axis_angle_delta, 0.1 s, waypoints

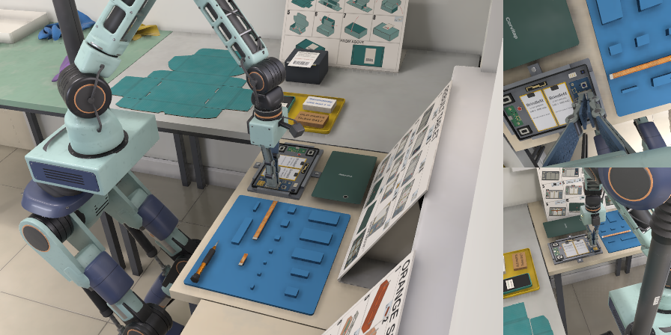R 452 102 812, 0 0 -100, -4 -100 0, 3. Base. Camera 889 -959 1642, -35 75 -57, 93 37 -8

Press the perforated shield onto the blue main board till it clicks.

position: 0.3 -1.4 1.2; rotation: 0.00 0.00 -1.00 11.9; gripper: 1.5
base: 0.0 0.0 0.0
